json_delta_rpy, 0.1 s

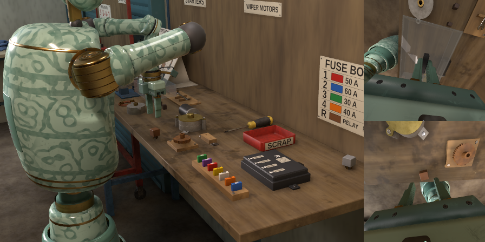R 331 110 950, -1 0 -100, 18 -98 0, 48. L 409 319 1019, 0 0 -100, 100 0 0, 11. Base. Camera -155 -1397 1444, 35 88 -32, 92 -38 -5

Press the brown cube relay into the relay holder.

{"right": {"position": {"x": 0.0, "y": 0.7, "z": -6.3}}, "left": {"grip": 0.00}}
